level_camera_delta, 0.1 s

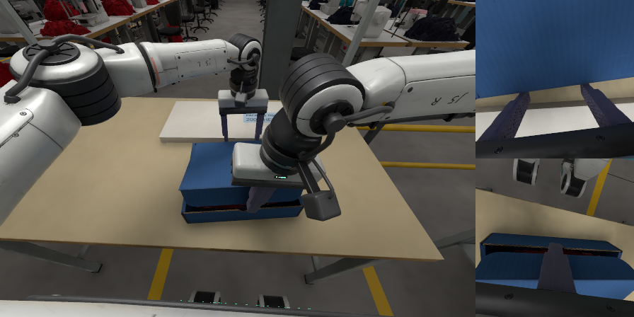R 32 338 163, -17 98 4, -98 -17 -5, 0. L 13 380 415, 0 100 1, -100 0 -6, 90. Base. Head 3 49. Camera 1257, 0 75 66, 100 0 0

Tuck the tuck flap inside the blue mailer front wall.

R500500502501500500500 L504501499499500500500 B500500500 E501500
